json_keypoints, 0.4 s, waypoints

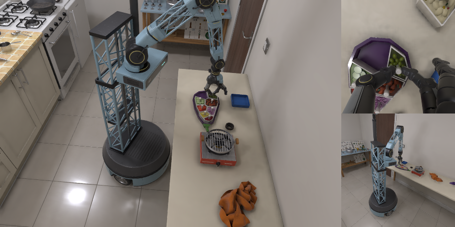R 526 289 67, 5 3 -100, 79 61 6, 9, tips 0 -16 175, 30 96 176, 0 16 178, -30 95 176. Base. Camera 732 -1133 1278, -24 65 -72, 92 40 5
{"arm": {"points": [520.2, 285.2, 186.9, 514.2, 280.0, 66.2, 537.3, 297.7, 67.9], "thumb": [0.0, -16.4, 175.1], "index": [30.3, 95.7, 175.7], "middle": [0.0, 16.0, 177.7], "ring": [-30.3, 94.6, 175.8]}, "base": [0.0, 0.0, 0.000]}

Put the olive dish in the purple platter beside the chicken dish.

{"arm": {"points": [520.0, 285.1, 189.9, 517.9, 282.9, 69.5, 533.8, 295.1, 70.7], "thumb": [0.0, -17.5, 175.2], "index": [30.3, 95.3, 175.9], "middle": [0.0, 17.1, 177.7], "ring": [-30.3, 94.6, 175.7]}}
